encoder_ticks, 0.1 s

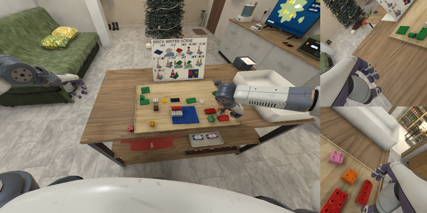R joints 98 50 -120 108 63 -94 142, 507 -344 852, 0 -1 -100, 17 -99 1, 70, tips 15 4 124, 24 89 125, 6 89 126, -10 40 66, -21 40 60. L joints 62 95 -59 116 84 -56 15, 469 429 991, 0 0 -100, -99 17 0, 16, tips 15 -31 124, 24 -62 126, 6 -62 125, -10 -40 66, -22 -39 60. Torso joints 660. Base. Head 5 51. Camera 125 7 1365, 62 6 -78, 9 -100 0
3160,2618,679,3275,2764,975,3663,70,15,4,124,24,89,125,6,89,126,-10,40,66,-21,40,60,2756,3127,1374,3373,3008,1416,2221,16,15,-31,124,24,-62,126,6,-62,125,-10,-40,66,-22,-39,60,660,0,0,2048,2106,2632

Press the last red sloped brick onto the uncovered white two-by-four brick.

3125,2607,674,3257,2742,997,3678,70,15,4,124,24,89,125,6,89,126,-10,40,66,-21,40,60,2753,3128,1371,3374,3006,1422,2222,16,15,-32,124,24,-62,126,6,-63,126,-10,-40,66,-21,-39,60,662,0,0,2048,2106,2632
